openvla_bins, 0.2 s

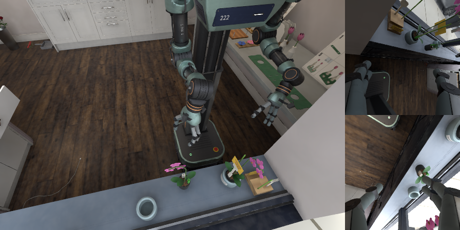R 49 86 710, -21 75 62, 67 57 -47, 83, tips 0 -51 145, 12 49 147, -12 49 147. L 445 20 815, -48 83 28, -78 -26 -57, 126, tips 0 75 145, 12 -74 147, -12 -74 147. Base. Camera 844, -1 -63 -78

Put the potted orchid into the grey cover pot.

132 150 132 128 128 128 169 128 128 128 128 128 128 128 128 128 128 128 128 128 128 128 255 128 128 128 128 128 128 128 128 128 128 128 128
